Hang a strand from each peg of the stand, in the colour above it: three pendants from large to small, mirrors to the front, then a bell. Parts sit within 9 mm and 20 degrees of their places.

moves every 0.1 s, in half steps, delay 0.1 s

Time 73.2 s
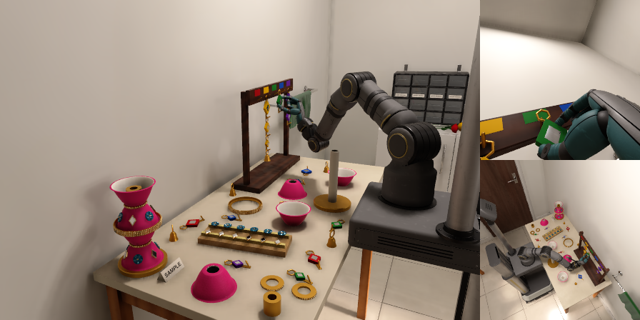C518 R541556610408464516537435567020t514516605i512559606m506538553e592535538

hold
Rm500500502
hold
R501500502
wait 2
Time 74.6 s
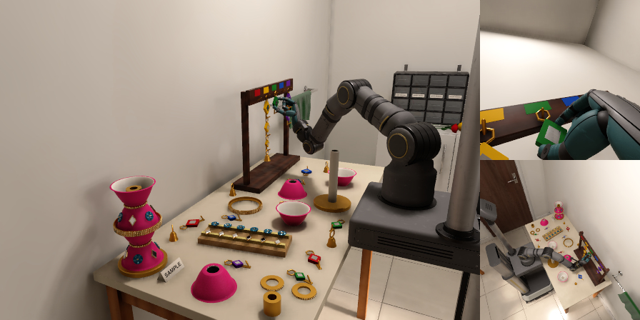C518 R536558612409461513537433564020t514516605i512559605m506537555e590541540

hold
hold
hold
R500500500t500505499i501496499
Rt500502500i500499500
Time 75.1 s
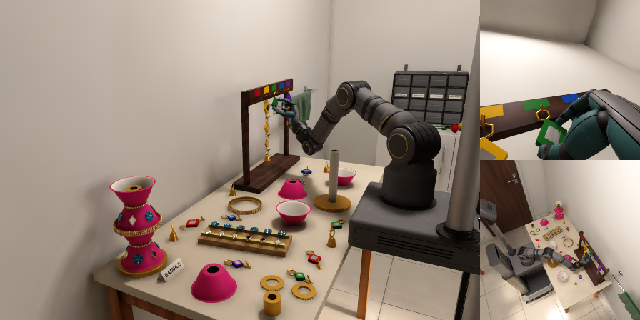C518 R536559612409461513537433564020t514516605i512559605m506538555e590542540

Rt500499500i500501500
R502500499t500498500i500501500
R512498493493498498500t500498500i500502500
R525496484488498494500t500497500i500502500
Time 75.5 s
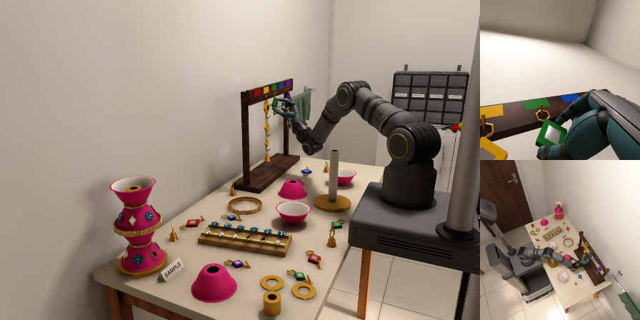C518 R537559612409462513537434565023t514514605i512561605m506538555e590541540

R528496467473496488500t500495500i500507500m500500501
R520496450461494482500t499499500i500503500m500499504
R506496435442494473500t499502500m500500505
R498498427430494467500m500500505
